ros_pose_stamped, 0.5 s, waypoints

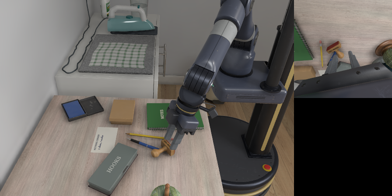R 391 554 823, 28 11 -95, -35 94 1, 36. Camera 445 1165 1434, 3 -81 -59, -100 -5 1
pose: {position: {x: 0.3907, y: 0.5539, z: 0.8232}, orientation: {x: -0.178, y: 0.972, z: 0.031, w: 0.152}}
gripper: {position: 0.0360}

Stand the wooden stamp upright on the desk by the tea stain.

pose: {position: {x: 0.4436, y: 0.5564, z: 0.8135}, orientation: {x: -0.300, y: 0.954, z: 0.002, w: -0.005}}
